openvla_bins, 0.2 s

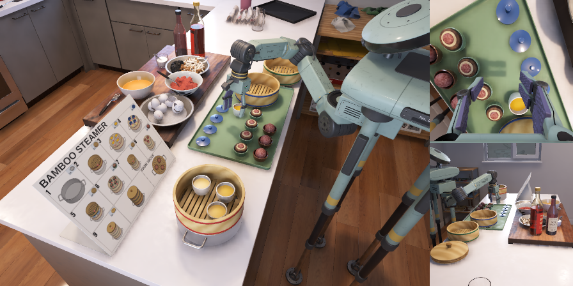R 81 -140 1184, -8 78 62, -68 -50 54, 70. Base. Camera 809, 0 -73 -68

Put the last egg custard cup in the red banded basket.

138 112 157 128 146 148 149 128 128 128
